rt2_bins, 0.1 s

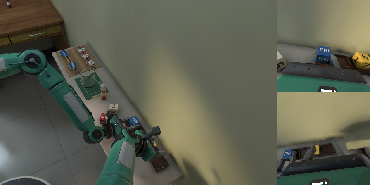R 672 -391 118, 70 -13 -70, -18 -98 1, 60. L 711 -210 40, 96 -16 -25, -16 -99 -1, 39. Camera 297 -626 894, 48 47 -74, 75 -66 7

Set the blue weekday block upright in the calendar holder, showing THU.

0 128 128 128 128 128 128 116 128 128 128 128 128 128 187
